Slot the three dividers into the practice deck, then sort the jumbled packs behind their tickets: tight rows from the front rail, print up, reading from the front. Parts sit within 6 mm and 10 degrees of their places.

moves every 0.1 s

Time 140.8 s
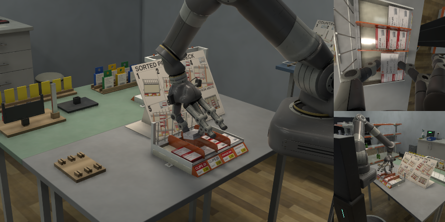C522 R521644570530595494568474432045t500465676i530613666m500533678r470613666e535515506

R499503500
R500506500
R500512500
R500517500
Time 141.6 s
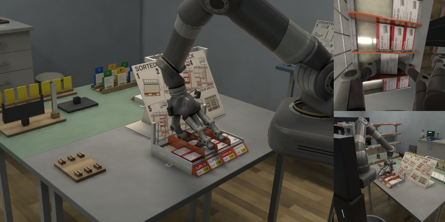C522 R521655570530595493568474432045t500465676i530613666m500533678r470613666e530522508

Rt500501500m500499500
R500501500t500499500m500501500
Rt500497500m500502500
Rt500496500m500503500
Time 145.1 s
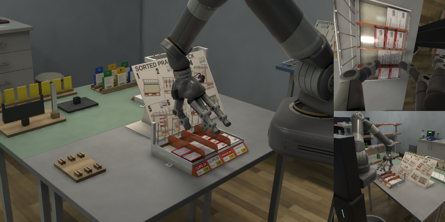C522 R523640568527596495571477434050t500463675i530614666m500537678r470614666e541510504

R506453494501486508500t500486501i500509493m500512500r500509493e557456498
R507459494501484509500t500489500i500507494r500507494e560460502
R508469494500483510500i500505496r500505496e555469502
R508478493499482511500r500503498e554474508
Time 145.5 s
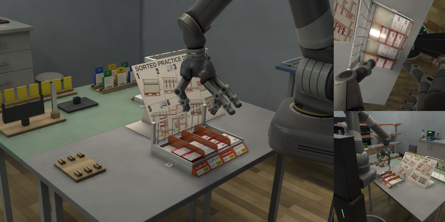C522 R526621565510599501589491456075t500449676i530623658m500548678r470623658e567493504

R507486494499483510500i500502499
R506493496499486507500
R503498497499491505500
hold
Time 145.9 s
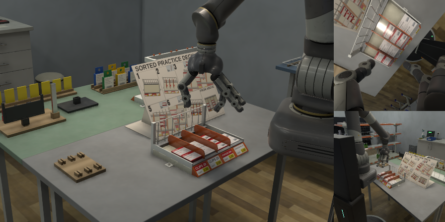C522 R528618563499600500596501473076t500449676i530625657m500548678r470625657e584485512

R501500499
hold
hold
hold
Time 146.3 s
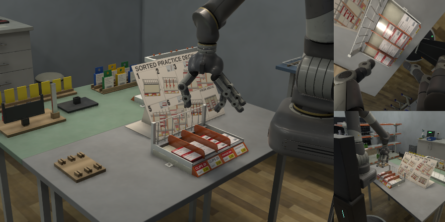C522 R528618563500600500596500472076t500449676i530625657m500548678r470624657e585485513

hold
hold
hold
hold
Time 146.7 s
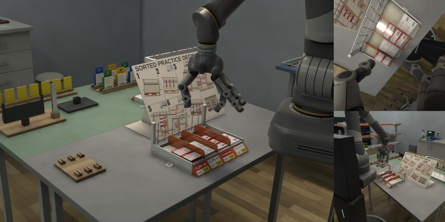C522 R528618563500600500596500472076t500449676i530625657m500548678r470624657e585485513

hold
hold
hold
hold
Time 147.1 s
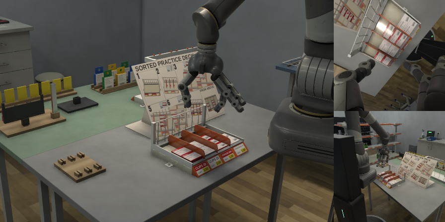C522 R528618563500600500596500472076t500449676i530625657m500548678r470624657e585485513

done
